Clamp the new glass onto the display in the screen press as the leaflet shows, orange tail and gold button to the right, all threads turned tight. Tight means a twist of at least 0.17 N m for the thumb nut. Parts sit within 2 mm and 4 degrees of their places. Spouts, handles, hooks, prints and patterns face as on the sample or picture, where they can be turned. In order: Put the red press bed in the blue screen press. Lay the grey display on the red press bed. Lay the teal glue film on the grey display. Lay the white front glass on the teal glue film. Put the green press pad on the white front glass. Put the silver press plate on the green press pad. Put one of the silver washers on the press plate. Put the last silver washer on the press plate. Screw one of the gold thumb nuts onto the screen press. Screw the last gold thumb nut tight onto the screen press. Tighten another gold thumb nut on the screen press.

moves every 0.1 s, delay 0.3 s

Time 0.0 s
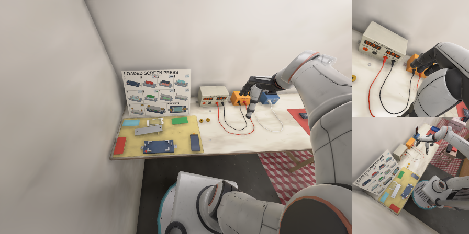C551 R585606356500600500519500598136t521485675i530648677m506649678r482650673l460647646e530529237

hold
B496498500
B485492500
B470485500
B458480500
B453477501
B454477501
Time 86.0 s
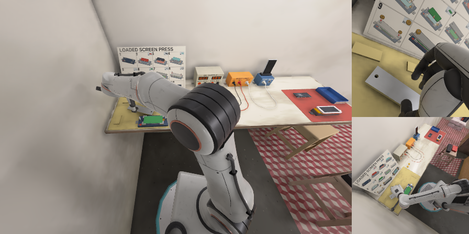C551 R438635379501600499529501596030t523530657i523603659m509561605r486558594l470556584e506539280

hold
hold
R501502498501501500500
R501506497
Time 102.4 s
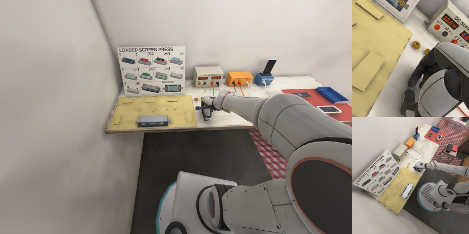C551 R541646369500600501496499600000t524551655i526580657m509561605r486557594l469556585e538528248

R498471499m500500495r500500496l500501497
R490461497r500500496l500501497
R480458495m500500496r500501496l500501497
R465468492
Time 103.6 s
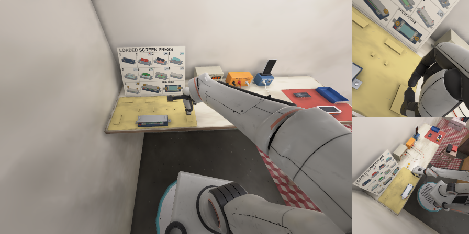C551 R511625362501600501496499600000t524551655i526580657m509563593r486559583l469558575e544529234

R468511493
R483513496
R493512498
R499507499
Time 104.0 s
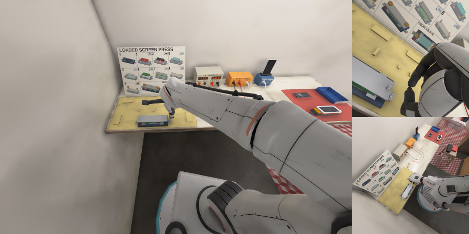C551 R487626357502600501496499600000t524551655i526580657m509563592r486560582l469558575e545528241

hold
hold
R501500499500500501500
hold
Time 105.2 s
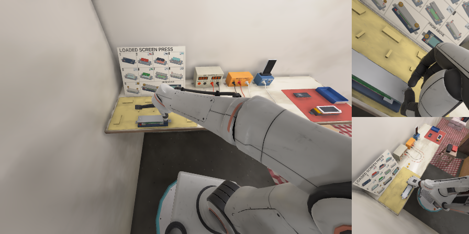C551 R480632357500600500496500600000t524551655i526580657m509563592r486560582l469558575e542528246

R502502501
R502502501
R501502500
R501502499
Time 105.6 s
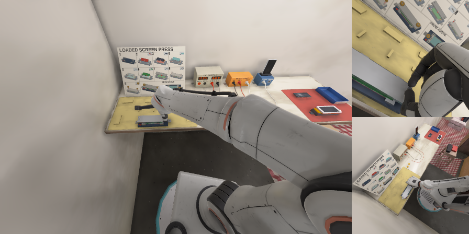C551 R479633357500600500495500600000t524551655i526580657m509563592r486560582l469558575e541528247

R501503499
R500504499
R500505499
R501504500
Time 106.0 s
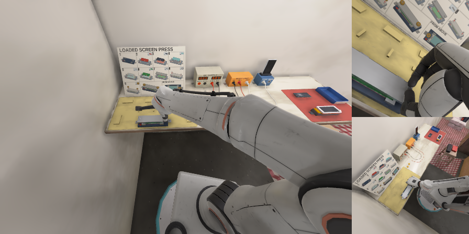C551 R480634357500600500496500600000t524551655i526580657m509563592r486560582l469558575e541528247

hold
hold
R501499499
hold
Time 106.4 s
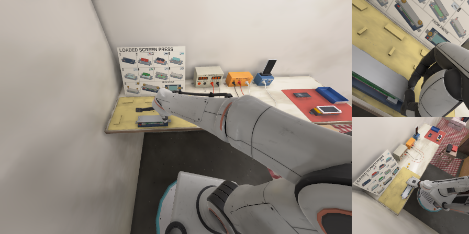C551 R480637357500600500495500600000t524551655i526580657m509563592r486560582l469558575e540528248

hold
Rt501502499
R501497500t500501500i500499500
R501493500t500499500i500501500
R501488499t500498500i500502500
R501483500500501500500t500497500i500503500
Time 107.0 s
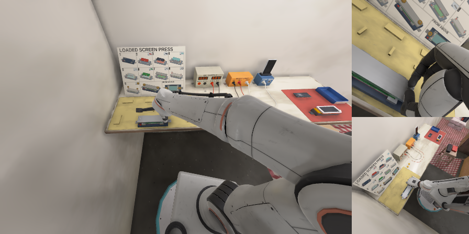C551 R480637357500600500495500600000t524551655i526580657m509563592r486560582l469558575e540528248

R503479502499503500500t500494500i499507500m500500503r500498504l500499502
R510475509499507500500t500489500i499512500m500499508r501496505l500500504
R519475518499511500500t499485500i498515499m500500509r501496505l501498507
R528482529499514500500t498483507i497517506m499500508r500498504
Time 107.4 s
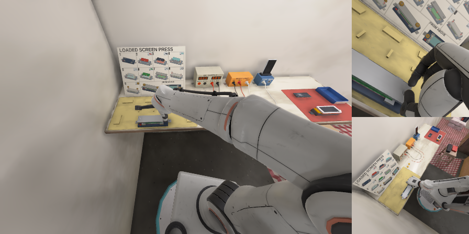C551 R480632357500600500496500600002t524549655i526582657m509563592r486560582l469558575e541528246

R534491536498516500500t495485515i497517516m499499505r500500503l501498504
R538497539498517500500t498487518i498511519m500499504r500500503l500500502
R538500539499517500500t501491514i500505512r500501502l500500502
R538500539500517499500t502495507i500504506m500500501r500501502
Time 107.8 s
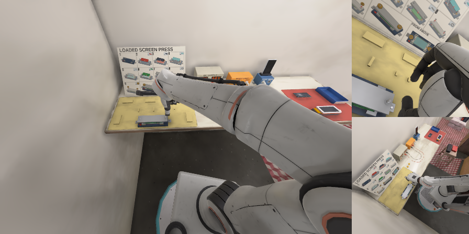C551 R485623363500600499508501600021t524536655i524596657m509563601r487555588l469557581e540528248

R539500539500517499500r500501502
R539500539500516500500
R539500539500517500500t500499500r499501502
R538500539500517499500
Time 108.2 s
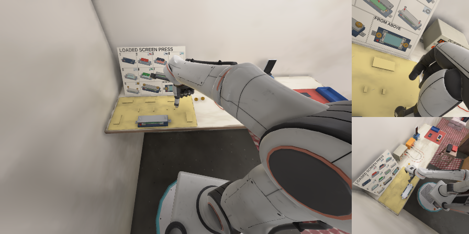C551 R501622380498600496533505594045t522520675i522611677m509562605r486556591l469556584e535528260

R538500539500517499500t499500500
R538500539500517500500t499500500
R538501539500516500500
R539505538500516500500
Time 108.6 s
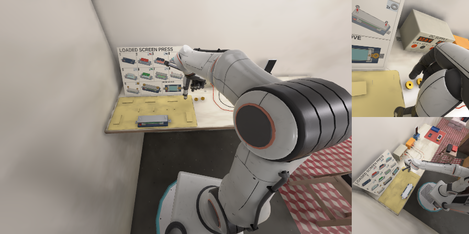C551 R519622399496600494558507581048t522519677i521614678m509562605r486557594l469556584e532531275

R535510535500516500500
R526518526501514500500
R517524516501511500500
R507521506501507499500
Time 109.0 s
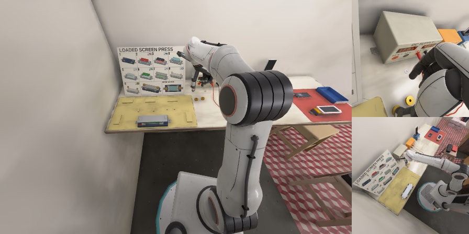C551 R536623416493600494577509564048t521519677i521614678m509562605r486557594l469556585e532539294

R502515501
R500509499
hold
hold
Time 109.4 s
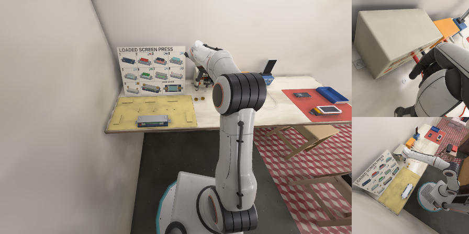C551 R544632424492599495586510550048t521519677i521614678m509562605r486557594l469556585e533547305

hold
hold
hold
R501498498
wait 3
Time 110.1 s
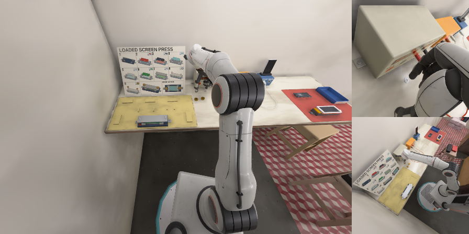C551 R544634424492600495586509549048t521519677i521614678m509562605r486557594l469556585e533547305

R498504499
R497508499500500501500
R498509499
R500508499
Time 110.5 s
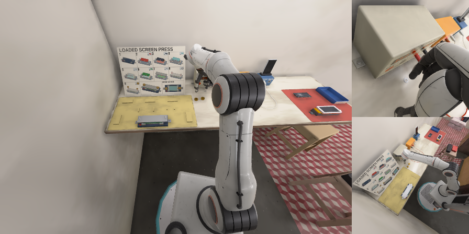C551 R544634424492600495586509549048t521519677i521614678m509562605r486557594l469556585e533547305

R500507498
R500505499
R501502499
hold
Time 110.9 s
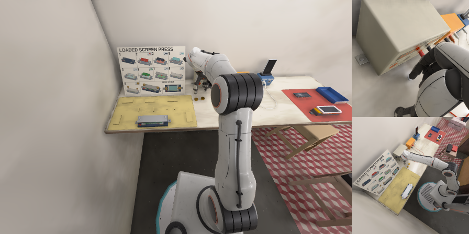C551 R543638424492600495586510549048t521519677i521614678m509562605r486557594l469556585e532548306

hold
Ri500501500
R499502498
R497502497
R494501495
R492501493
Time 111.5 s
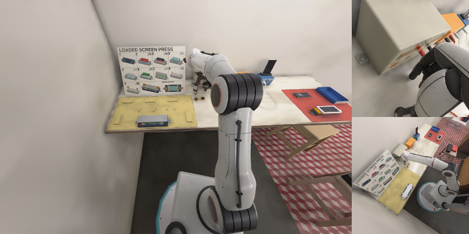C551 R543639424492600496586509550047t521519677i521613678m509562605r486557594l469556585e532548306

R488501491
R486501490
R487500491
R489500492
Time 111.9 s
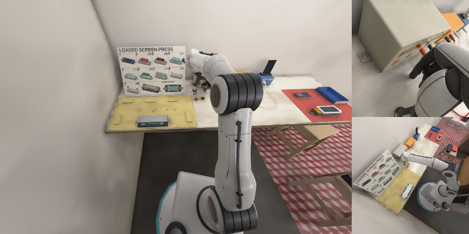C551 R540639423492600496586509550048t521519677i521616678m509562605r486557594l469556585e531547305

R491500494i501498500
R493501495
Ri501498499
hold
